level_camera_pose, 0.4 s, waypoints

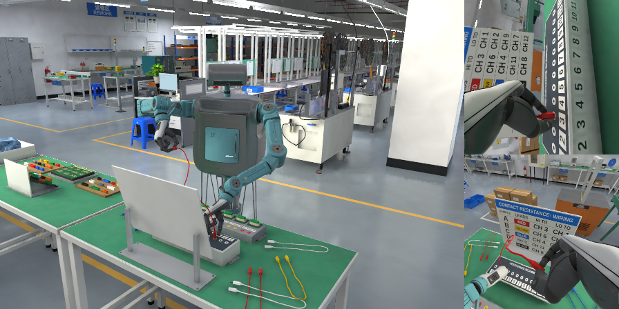R -245 433 1509, 59 81 -10, -56 31 -77, 0, tips 18 35 107, 19 56 108, 6 45 63. L -67 744 1365, 14 81 -57, 94 7 33, 5, tips 14 -33 124, 16 -61 126, 6 -45 64. Base. Camera 832, 0 28 96, 100 -1 0
R439608627559581490444531423000t500500500i500500500m500500500 L483686591514581443594507533005t500500500i500500500m500500500 B500500500

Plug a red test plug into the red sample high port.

Rt503517490i504482487 L483686592514581443594507533015t502506501i499493499m500501507
